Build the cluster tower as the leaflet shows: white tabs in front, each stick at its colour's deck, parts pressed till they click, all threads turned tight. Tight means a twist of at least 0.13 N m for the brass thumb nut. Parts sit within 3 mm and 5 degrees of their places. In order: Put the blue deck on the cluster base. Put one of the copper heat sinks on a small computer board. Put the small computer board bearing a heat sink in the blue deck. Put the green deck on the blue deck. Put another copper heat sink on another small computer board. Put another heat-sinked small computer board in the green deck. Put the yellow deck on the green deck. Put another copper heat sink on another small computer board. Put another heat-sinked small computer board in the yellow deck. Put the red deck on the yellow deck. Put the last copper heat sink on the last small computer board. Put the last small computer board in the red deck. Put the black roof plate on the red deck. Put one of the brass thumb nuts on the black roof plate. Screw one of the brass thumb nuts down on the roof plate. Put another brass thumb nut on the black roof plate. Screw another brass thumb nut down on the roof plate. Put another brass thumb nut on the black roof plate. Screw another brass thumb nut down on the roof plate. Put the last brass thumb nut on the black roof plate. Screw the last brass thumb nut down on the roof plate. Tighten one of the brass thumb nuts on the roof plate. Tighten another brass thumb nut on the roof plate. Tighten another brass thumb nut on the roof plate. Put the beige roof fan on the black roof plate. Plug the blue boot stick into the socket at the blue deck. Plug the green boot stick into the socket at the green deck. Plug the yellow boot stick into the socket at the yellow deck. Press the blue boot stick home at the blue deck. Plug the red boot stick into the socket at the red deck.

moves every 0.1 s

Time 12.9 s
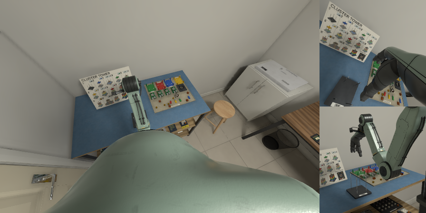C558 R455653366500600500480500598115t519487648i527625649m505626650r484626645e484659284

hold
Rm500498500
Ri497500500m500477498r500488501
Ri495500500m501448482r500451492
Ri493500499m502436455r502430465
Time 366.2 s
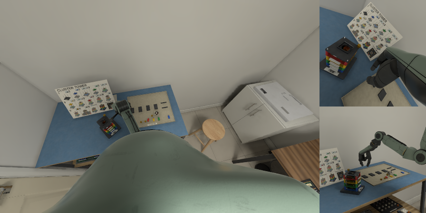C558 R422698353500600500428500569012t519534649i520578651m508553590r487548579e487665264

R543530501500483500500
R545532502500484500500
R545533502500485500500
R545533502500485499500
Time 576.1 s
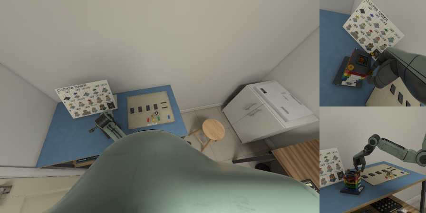C558 R402699336501600500445500584012t520536648i520579650m508554576r486551568e482666258

R498500499500468501500
R496500498500468501500
R495500497499468501500i500497499
R495502495499467500500i500497500
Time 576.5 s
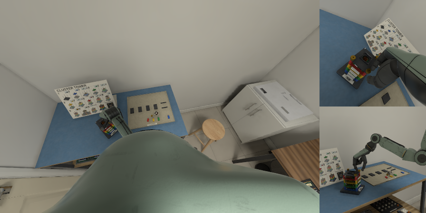C558 R402698337500600501413499549011t520536648i521577650m508554577r486551569e483665261

R496503495499466500500
R497504494498464499500i500498500
R497504494498462499500
R498504494498460499500t500500501i500501501m499499513r500498511
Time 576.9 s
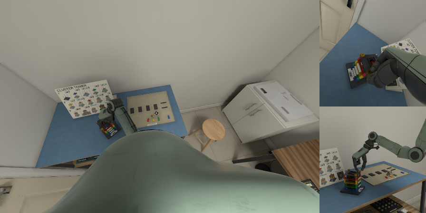C558 R401699336500600501400500497009t520536648i521574650m508554577r486551569e479663271

R499503497499458499500t500503501i500503501
R500500500499458499500
R501500501499473500500t500505500
R502500501499494500500t499506500
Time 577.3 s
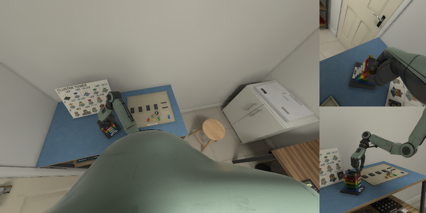C558 R401699336499600501412500452005t520540649i521575650m507553590r486549579e472656283

R502500500499516499500
R501500499499533499500t500505500
R500500499500540500500t500501500i499499500
R499500499501539500500t501505498i500494498m500500499r500500499
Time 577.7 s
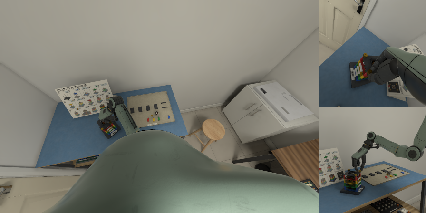C558 R402699336500600500400500498002t518543649i521575650m507553590r486549579e477661275

R499500499500538500500t502511496i501489497m501500496r500500496
R499500499500537501500t503515495i502487496
R499500498501535501500t504514496m500500496r500500496
R498500498501534500500t506514496m500500496r500500497
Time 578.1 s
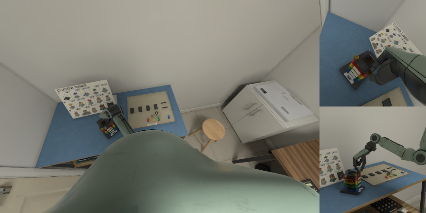C558 R402699336500600500413500550000t515545648i522569649m508553585r486549575e483665263

R498499498501533500500i501492497m500500496r500500497
R498499498501532500500t508513496i501493498m500500496r500501497
R497499498501532500500m500500496r500501497
R496499498500532500500t509512496m500500496r500501497
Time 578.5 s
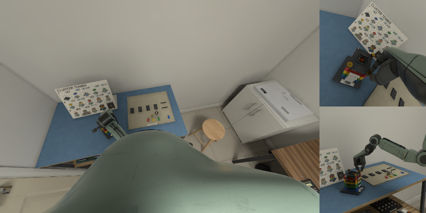C558 R402699336500600500447500585000t513546647i522568649m508553580r486550571e483666258

R496499498500533500500m500500497r500501497
R495499499501533500500t507512497i501492498m500501497
R494499500501534500500r500501498
R494499500501536500500r500501499
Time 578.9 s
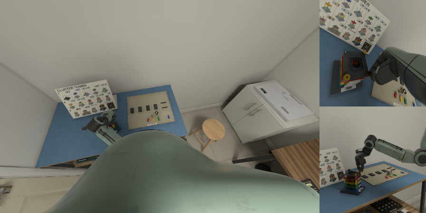C558 R402699336500600500495500600000t510550646i522565648m508554576r486551568e477665259

R494499500500537500500t510511497i501493497
R494499500500539500500
R493499500500542500500
R493498500501532500500t511505500
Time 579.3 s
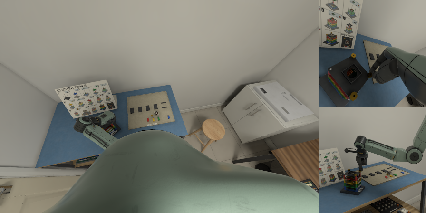C558 R402699336500600500551500586000t511559643i523563647m508554576r486552567e464661264

R493498500500499499500t508494503i500501500m500499503r500499503
R493499501500470500500t506482505i499509502m500496507r500499506
R495499500500460501500t507476506i498513503m500498511r501496509
R495499499501461501500t506475505r500497508
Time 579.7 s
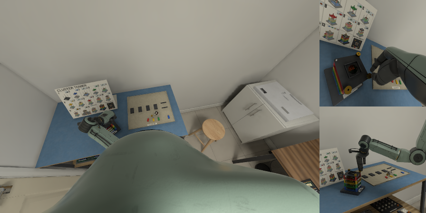C558 R402699336500600499513500599000t510549645i521574650m508551585r487548575e470663261

R495500498501462500500t508476505i499506501m500501505r500499506
R495501498500464500500t512480504m500500503
R497500499500466501500t515489503m499501502
R500500501501467501500t508498501
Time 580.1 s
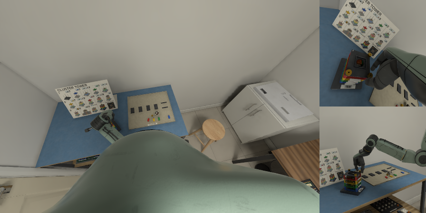C558 R402699336501600500460501592020t523526650i521578650m508552589r486548580e481665258

R502500501500468501500t500506500
R502499501500468501500t496508499
R501499501500469501500t496507499
R499500500500469501500
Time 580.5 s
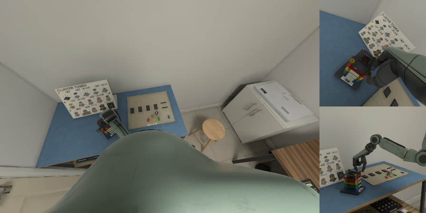C558 R402699336500600500422500562013t520534649i521578650m507553589r486548580e484666259

R499500500500468500500
R500500501500468500500
R500501501499467500500
R500500500499464500500
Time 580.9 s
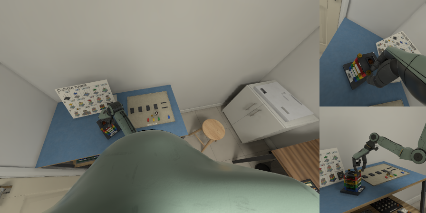C558 R401699336500600501401500517012t520535649i521578650m507553589r486548580e481664267

R500500500499462500500t500501500i500498500
R500500500499460499500t500504500i501496500
R500500500499458499500t500505500i501496500
R500500500499467499500t499505500i500495500
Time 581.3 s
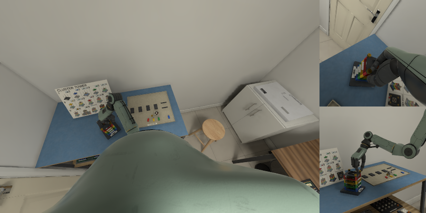C558 R401699336499600501409500458006t520539649i521575650m507553589r486548580e474658281

Rt500505500i499500500
R501500499499507500500t500505500
R502501499500527500500t500505500
R502500499500538500500t500505500
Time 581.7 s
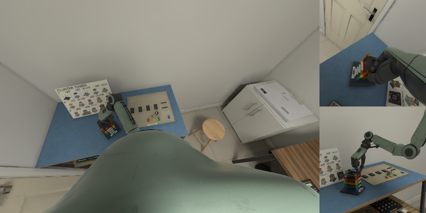C558 R402699336500600500403500476000t519544649i521574650m507553589r486548580e475659280

R501500499500540500500t500505500
R499501500500539500500t501502499i501496499
R498500500501538500500t502507497i502491498m500499498r500500498
R499500499501536500500t502513495i502487496m501500496r500500496
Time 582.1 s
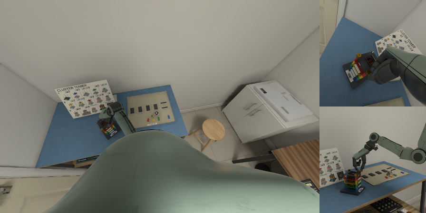C558 R402699336501600499406501533000t518545649i522569649m508552588r486548578e481664266

R499500499501534500500t503515495i502489496m501500496
R498499499501533501500m500500496r500500496
R497499499501533501500m500500496r500500497
R497499499501532500500m500500496r500500497
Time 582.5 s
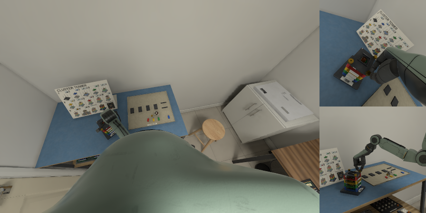C558 R402699336500600500433500574000t514552646i523564647m508553583r487548574e483666259

R497498498501532500500m500500496r500501497
R497499498501533500500i500496499m500500496r500501497
R498500498500533500500m500500496r500501497
R498500498500533500500r500501497
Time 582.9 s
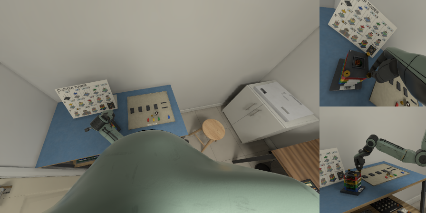C558 R402699336500600500476500597000t514560643i523563647m508553578r486550570e480665258

R498499499500535500500i500495499m500501497
R498499498500537500500t507500501r500501498
R498499498500539499500t507489506i499506503m500499513r500498511
R497499498500541499500t507491506i499502502r500498512
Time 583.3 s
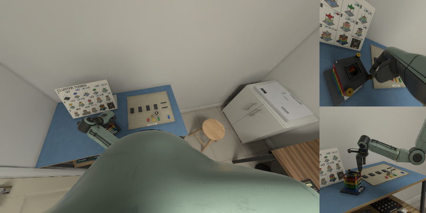C558 R402699336500600500532500595000t512560644i522566650m508552583r487548574e470662262

R497500497500541499500i500499501
R496500497500528499500i500496500
R495500497500511500500t508494503i500495498m500500502
Rt509498502i501491497m500500498r500500496
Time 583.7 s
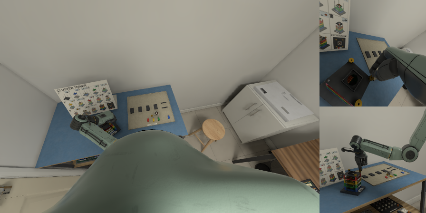C558 R402699336500600500561500579000t511560645i522566650m508553588r486548580e459658266

R496500497500500500500t508494503i501496499m500500496
R499500499t508493502
Ri501497499m500499497r500501497
Rt507493502m500499497
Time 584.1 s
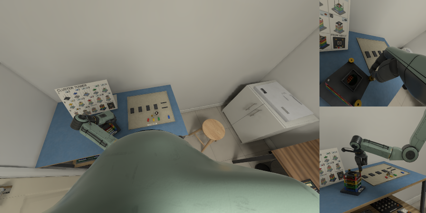C558 R403699337500600500561500579000t512559644i524565650m508553584r486549575e460658267

Ri501498500r500501498
Rt506493502
R498497499
R498490500t506499500i501494497m500500499
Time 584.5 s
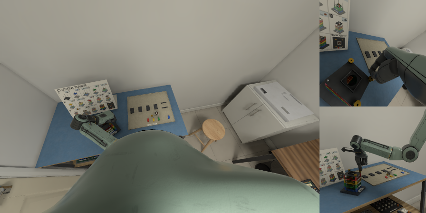C558 R403698337500600500561500579000t513557644i525564651m508553583r486550573e460658267

R501482501i502493497r500500499
R511475504501499500500t505493501i501502500m500500502r500499501
R525478509500498500500t504482502i499513502m500500505r500499505
R539490514500496500500t503476503i498520503m500500507r500499506
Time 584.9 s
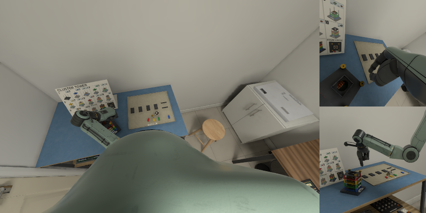C558 R410689340500600500559500581000t517544646i525569651m508552586r486549576e463659268

R547502517500495500500i497516501r500500505
R549512517500495500500t501492501i497508500
R547517516500495500500i498501499r500500501
R545520516501494499500t501501501i498499499
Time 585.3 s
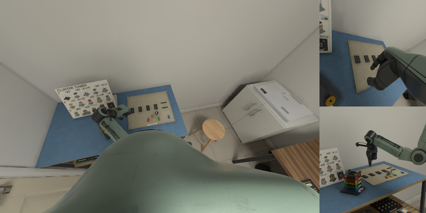C558 R431695347499600499552501585016t518532647i522580651m508553589r486549580e477664264

R544522516501494499500t501501501
R545524515501495500500
R545524515501495500500
R545524515501495500500t501501500
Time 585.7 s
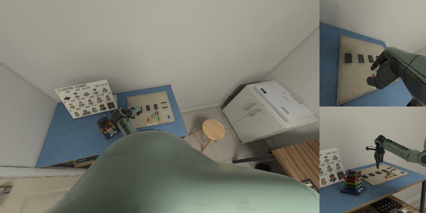C558 R451705354500600499544501590014t518533648i521579650m508553589r486549580e488667257

R544525516501495500500
R544525516501495500500i499500500
R544524516501495499500
R545525515501495499500
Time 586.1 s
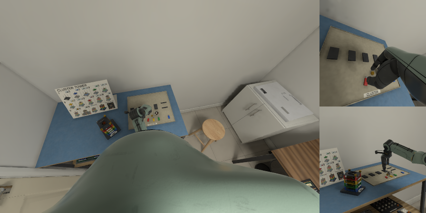C558 R470716361500600499537501593014t519533648i520580651m508553589r486549580e494667252

R542523515502495500500t500500501
R535519512502496500500
R525514509
R512507505501499499500
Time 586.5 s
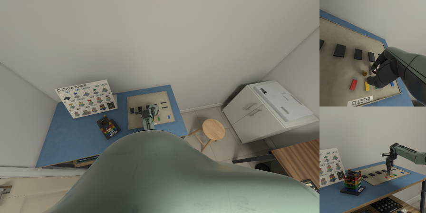C558 R484723366499600500532500595014t519533649i520580651m508553589r486549580e496668251

R503502501
hold
hold
hold
hold
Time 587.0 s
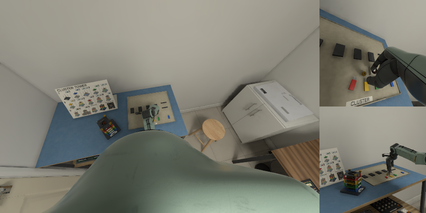C558 R484724366500600500532500595014t519533649i520580651m508553589r486549580e496668251

hold
R496507503
R492514506
R493515505
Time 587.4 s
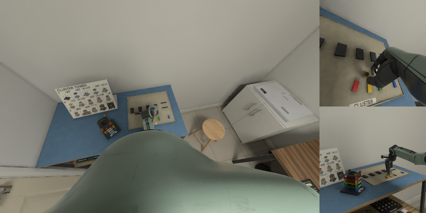C558 R482728367500600500532500595014t519533649i520580651m508553589r486549580e496667253

R496513504
R498512502
R499511500
R500506499
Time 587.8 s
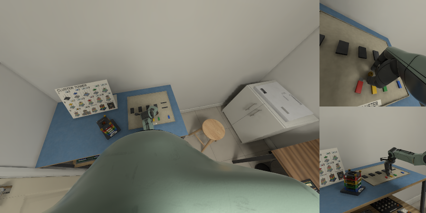C558 R481733368500600500532500595014t519533649i520580651m508553589r486549580e495667254

hold
hold
R500500500499500500500t500502500i500497500
Rt501506500i501494500
Ri501494500
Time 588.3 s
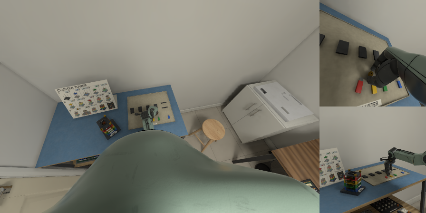C558 R481732368500600500532500595010t519536649i521577651m508553589r486549580e495667254

Rt500505500i501494500
Rt500505500i501494500
Rt500502499i500497499
Rt501507498i501493498m500500498r500500498
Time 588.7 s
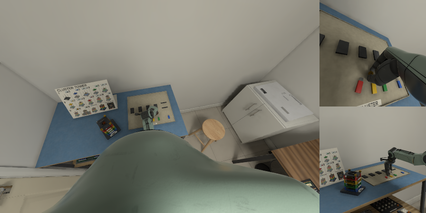C558 R481732368500600500532500595004t520539649i521573651m508553589r486549580e495667254

Rt501511496i502488495m500499496r500500496
Rt501513496i502487496
Rt501513496i502487496m500500496r500500496
Rm500500496r500500497
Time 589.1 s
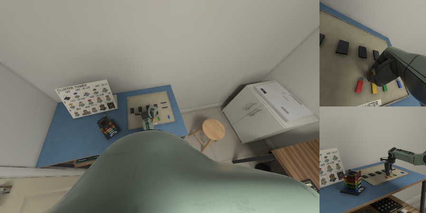C558 R481733368500600500532500595002t520540648i521571650m508552585r486549576e495667254

Rm500500496r500500497
Rm500500496r500501497
R500498500
R499487500m500500496r500501497
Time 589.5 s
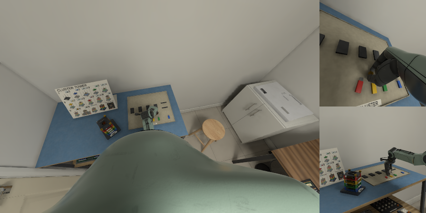C558 R481732368500600500532500595003t520540648i522571650m508552581r486549572e495667254

R496476499500497500500
R486473496500491500500m500501497r500501497
R477477494500485500500
R473482493500482500500
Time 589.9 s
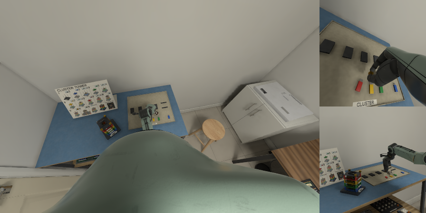C558 R475722366500600500520500598003t520540648i522572650m508553577r486551568e495667253

R472485493500481500500
R471486492500481501500
R471486492500481501500
R472487492500481501500
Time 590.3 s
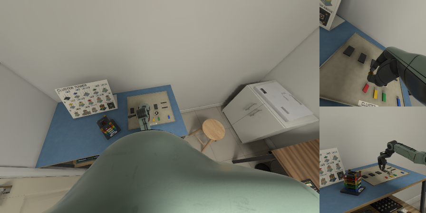C558 R463715363500600500491500600003t520540648i522571650m508553576r486551568e495668251

R472487492499481501500
R471486493499481500500
R471486493500481500500
R471486493500481501500
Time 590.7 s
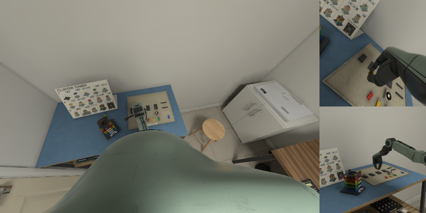C558 R450709359501600500463500593003t520540648i522571650m508553576r486551568e494667253

R472487492499481501500
R471487492499481501500
R471487493500481501500
R472486493500481501500
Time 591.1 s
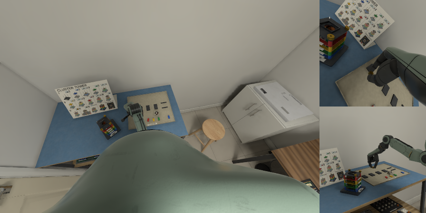C558 R439704356500600500441500581003t520540648i522572650m508553576r486551568e492667258

R471486493499481501500
R471486493499481500500t502513497m500501499r500501499
R472487492499481500500
R472487492499481501500
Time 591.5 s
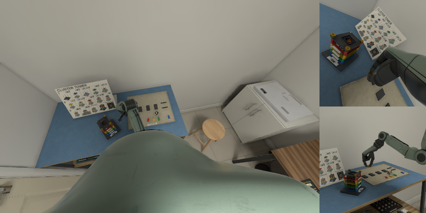C558 R425698352500600500418500557003t520541649i522572650m508554576r486552567e488665265

R471486493500482501500
R471486493500482500500
R472487492499481500500
R472487492499481501500
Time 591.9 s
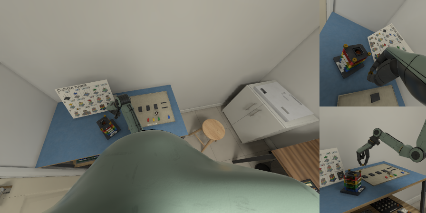C558 R412692349500600500405500531003t520541649i522572650m508554576r486552567e482663273

R472488493500481501500
R471488493500481500500
R472489492499481500500
R472491492499482501500
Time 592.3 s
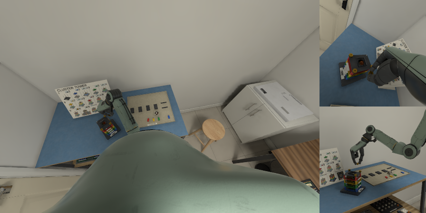C558 R400687345500600500400500502003t520541649i522572650m508554576r486552567e474658281

R472492493500482501500
R472494493500481500500
R473497492500481500500
R473502492500482501500
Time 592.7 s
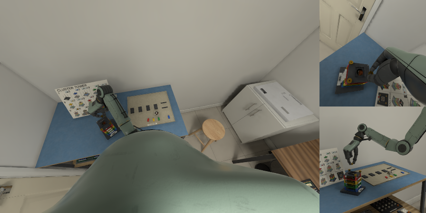C558 R388685342500600500403500474003t520541649i522572650m508554576r486552567e465652289

R473506493499482501500
R473511493499481500500
R475515493500482500500
R480519494501486501500
